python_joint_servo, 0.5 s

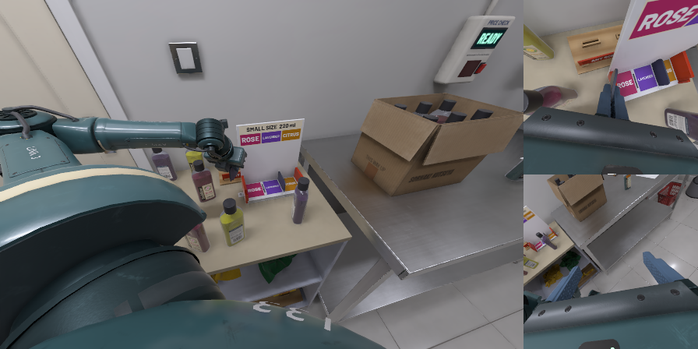R joints 97 132 -53 115 -45 83 -25, 225 -468 410, 74 34 -59, 40 -92 -3, 110. L joints 65 99 -72 131 -122 68 68, 384 449 151, 48 26 -84, 47 -88 -1, 3. Torso joints 372. Base. Head 42 39. Camera 92 58 511, 57 52 -63, 67 -74 0
right.servo_j([1.695, 2.302, -0.926, 2.011, -0.777, 1.452, -0.444])
right.gripper.move(0.110)
left.servo_j([1.127, 1.734, -1.251, 2.289, -2.135, 1.191, 1.190])
left.gripper.move(0.003)
torso.move(0.372)
base.move(0.000, 0.000, 0.000)
head.move(0.740, 0.685)

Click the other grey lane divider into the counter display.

right.servo_j([1.696, 2.303, -0.929, 2.011, -0.778, 1.451, -0.446])
left.servo_j([1.136, 1.285, -1.347, 2.084, -2.343, 1.521, 1.692])
left.gripper.move(0.000)
